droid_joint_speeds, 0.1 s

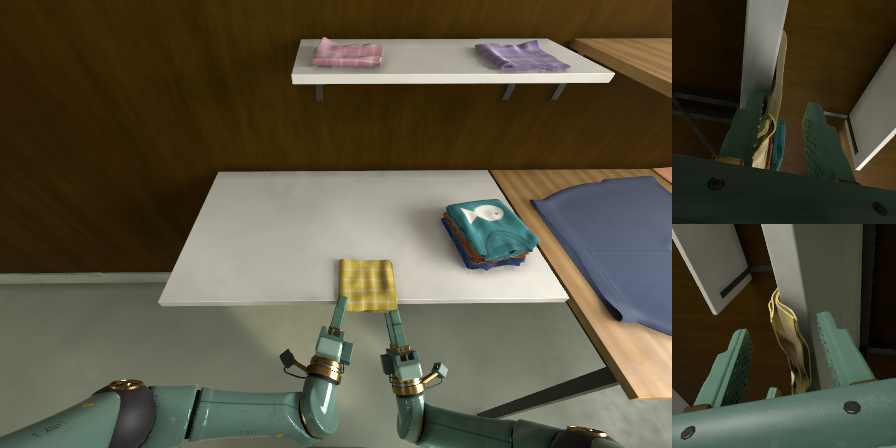R joints 22 20 -86 59 -73 -106 85, 411 -129 747, 90 18 39, 40 0 -92, 51. L joints 33 15 -97 82 -48 -88 50, 423 -13 772, 97 -26 2, -2 -2 100, 32. Torso joints 312. Base. Head 0 48. Camera 155 0 1346, 67 0 -74, 0 -100 0

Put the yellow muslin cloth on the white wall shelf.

[0.03, 0.05, -0.01, 0.10, 0.01, 0.05, -0.07, 0.56, -0.03, -0.04, -0.01, -0.10, -0.04, 0.00, 0.07, 0.82, 0.000, 0.000, 0.000, 0.00, 0.00, 0.00]
